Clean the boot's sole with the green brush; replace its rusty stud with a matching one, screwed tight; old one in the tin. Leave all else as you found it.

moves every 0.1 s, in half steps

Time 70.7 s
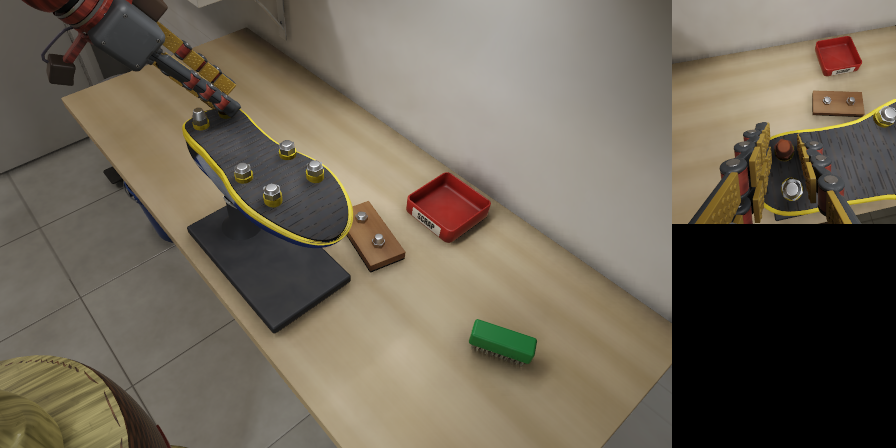C549 R461596391552581526545500411027e387514276

R500496500500576500500
R500498500500578500500
R500498500502572499485
R499498498502556499500
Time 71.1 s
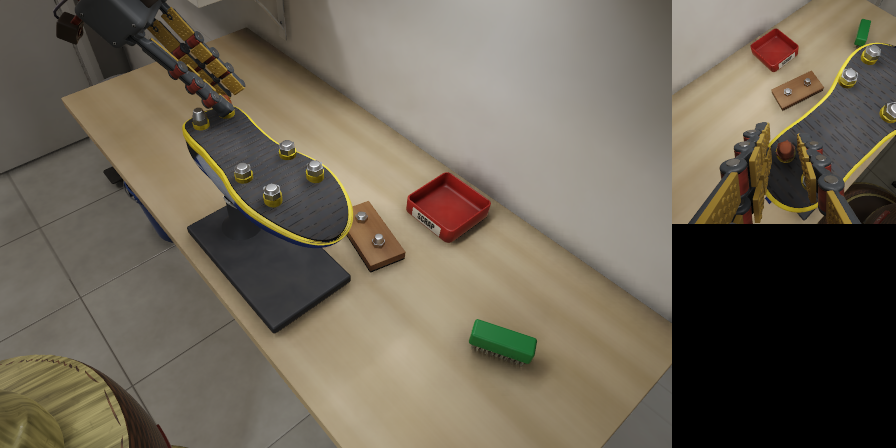C549 R461597392559581496493500400027e395512294

R498498497500534500500
R499498494500506500500
R501498495500482500500
R500496493501456502500
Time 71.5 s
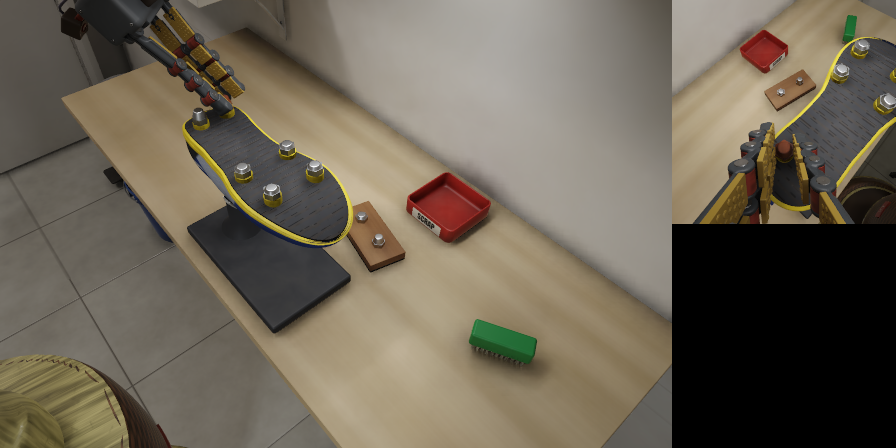C549 R461597392559581496494500400017e395512297

R500496496500436500500
R499498494500426500500
R499498494498422501500
R500498496497428499500
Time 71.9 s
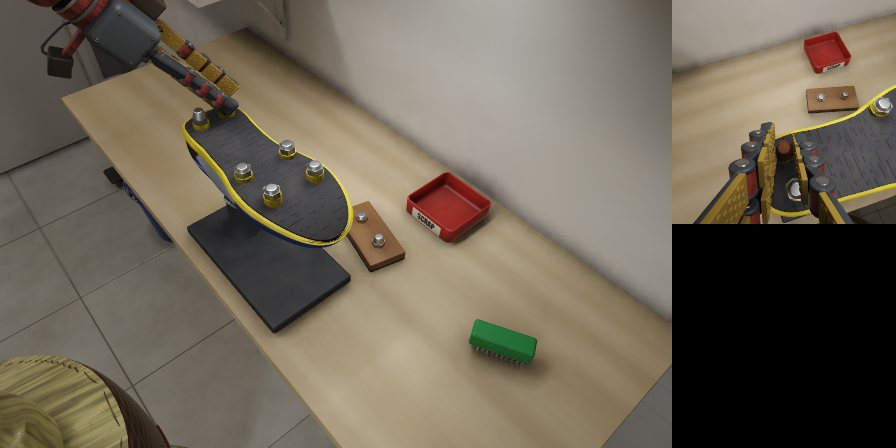C549 R461597391551581529547502412017e388513279

R500498496496440498500
R500498496496448498510
R500498496497458499500
R500498496496470498500
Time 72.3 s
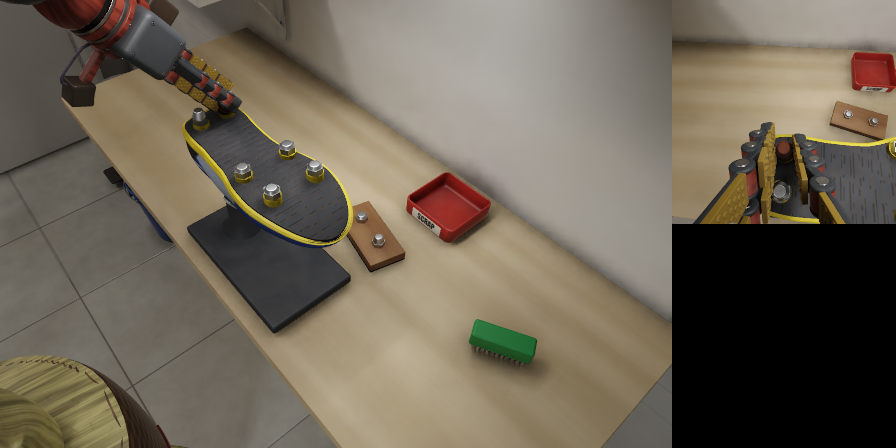C549 R461597391538581545575502434018e381514273

R501498497498484497500
R501496497
hold
hold
